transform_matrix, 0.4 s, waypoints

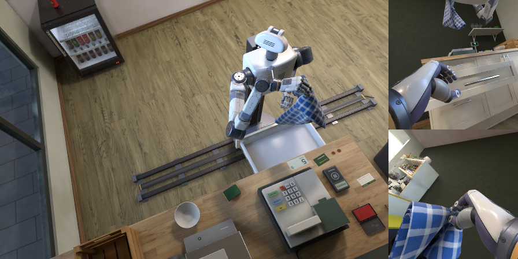R 432 -29 1456, 48 67 -56, 32 46 83, 0, tips 15 34 124, 21 49 125, 5 50 127, -13 47 121, -28 49 110. L 78 168 679, 62 -66 -41, -55 1 -84, 26, tips 15 -26 125, 21 -67 125, 4 -67 125, -13 -68 122, -28 -69 110. Base. Camera 1022 -691 2579, -48 6 -87, 35 93 -13
right matrix: -0.817 0.321 0.479 0.432 0.577 0.463 0.673 -0.029 -0.005 0.826 -0.563 1.456; gripper: 0.000; thumb: 0.015 0.034 0.124; index: 0.021 0.049 0.125; middle: 0.005 0.050 0.127; ring: -0.013 0.047 0.121; little: -0.028 0.049 0.110
left matrix: -0.556 -0.549 0.623 0.078 -0.749 0.006 -0.663 0.168 0.361 -0.836 -0.414 0.679; gripper: 0.026; thumb: 0.015 -0.026 0.125; index: 0.021 -0.067 0.125; middle: 0.004 -0.067 0.125; ring: -0.013 -0.068 0.122; little: -0.028 -0.069 0.110
base: 0.000 0.000 0.000

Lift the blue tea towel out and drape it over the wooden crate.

right matrix: -0.789 0.312 0.529 0.427 0.614 0.401 0.679 -0.050 -0.001 0.861 -0.508 1.528; thumb: 0.020 0.076 0.103; index: 0.018 0.026 0.113; middle: 0.005 0.037 0.119; ring: -0.012 0.047 0.121
left matrix: -0.556 -0.549 0.623 0.078 -0.749 0.006 -0.663 0.168 0.361 -0.835 -0.415 0.679; gripper: 0.025; thumb: 0.015 -0.027 0.124; index: 0.021 -0.066 0.125; middle: 0.004 -0.068 0.125
